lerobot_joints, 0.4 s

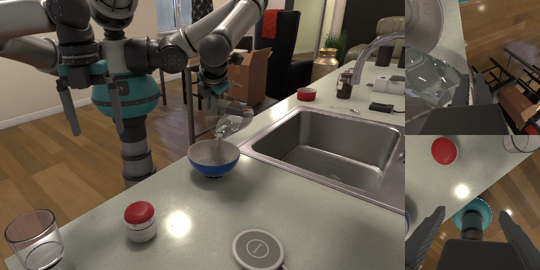R joints 112 12 -92 83 -69 95 -109, 400 33 213, 0 0 -100, 0 -100 0, 80. L joints -18 123 12 123 134 -97 -17, 178 292 163, -59 0 -81, -62 -64 45, 9. Torso joints 264. Camera 909 235 437, -89 3 -45, 6 100 -4
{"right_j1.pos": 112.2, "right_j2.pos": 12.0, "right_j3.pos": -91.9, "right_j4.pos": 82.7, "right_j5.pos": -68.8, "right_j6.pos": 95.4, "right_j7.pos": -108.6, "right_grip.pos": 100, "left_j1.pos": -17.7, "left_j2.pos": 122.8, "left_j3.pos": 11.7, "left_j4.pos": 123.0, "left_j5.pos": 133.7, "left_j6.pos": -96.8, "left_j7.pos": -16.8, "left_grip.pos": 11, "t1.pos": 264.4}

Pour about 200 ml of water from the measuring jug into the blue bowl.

{"right_j1.pos": 112.2, "right_j2.pos": 12.0, "right_j3.pos": -91.9, "right_j4.pos": 82.8, "right_j5.pos": -68.8, "right_j6.pos": 95.4, "right_j7.pos": -108.6, "right_grip.pos": 100, "left_j1.pos": -20.7, "left_j2.pos": 125.4, "left_j3.pos": 13.6, "left_j4.pos": 121.5, "left_j5.pos": 135.1, "left_j6.pos": -97.1, "left_j7.pos": -16.6, "left_grip.pos": 1, "t1.pos": 264.4}
